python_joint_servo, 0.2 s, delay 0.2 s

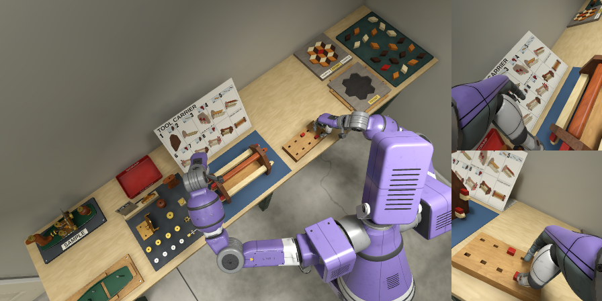R joints 80 43 -46 116 55 -77 43, 522 -89 91, -6 22 -97, 95 30 1, 14, tips 15 26 124, 15 67 125, 7 43 74, -10 40 66. L joints 98 77 -38 85 88 -84 -10, 514 464 244, 0 0 -100, -97 26 0, 60, tips 15 4 124, 15 -98 125, 6 -43 74, -10 -40 66. Torso joints 389. Base. Camera 119 443 1349, 36 -7 -93, -37 -92 -8
right.servo_j([1.398, 0.749, -0.807, 2.025, 0.955, -1.349, 0.751])
right.gripper.move(0.014)
right.move_thumb(0.015, 0.026, 0.124)
right.move_index(0.015, 0.067, 0.125)
right.move_middle(0.007, 0.043, 0.074)
right.move_ring(-0.010, 0.040, 0.066)
left.servo_j([1.716, 1.338, -0.667, 1.477, 1.541, -1.466, -0.173])
left.gripper.move(0.060)
left.move_thumb(0.015, 0.004, 0.124)
left.move_index(0.015, -0.098, 0.125)
left.move_middle(0.006, -0.043, 0.074)
left.move_ring(-0.010, -0.040, 0.066)
torso.move(0.389)
base.move(0.000, 0.000, 0.000)

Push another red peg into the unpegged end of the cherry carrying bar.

right.servo_j([1.366, 0.765, -0.812, 2.021, 0.946, -1.318, 0.729])
right.move_middle(0.007, 0.044, 0.073)
left.servo_j([1.716, 1.337, -0.667, 1.478, 1.540, -1.467, -0.172])
left.move_thumb(0.016, 0.004, 0.124)
